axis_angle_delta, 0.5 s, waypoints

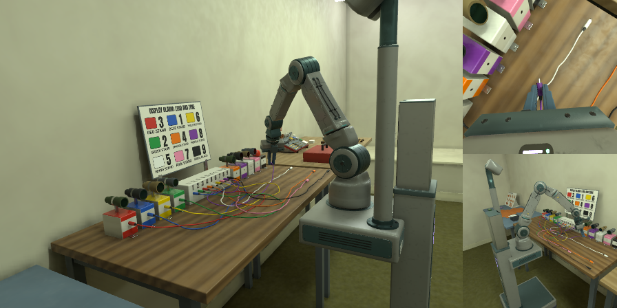R 515 -276 91, 22 -25 -94, -75 -66 0, 10. Base. Camera -230 1176 440, 55 -81 -18, -83 -55 -5

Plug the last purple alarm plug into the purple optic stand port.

position: 5.1 2.1 -0.9; rotation: 0.01 -0.01 1.00 30.9; gripper: 0.0
base: 0.0 0.0 0.0
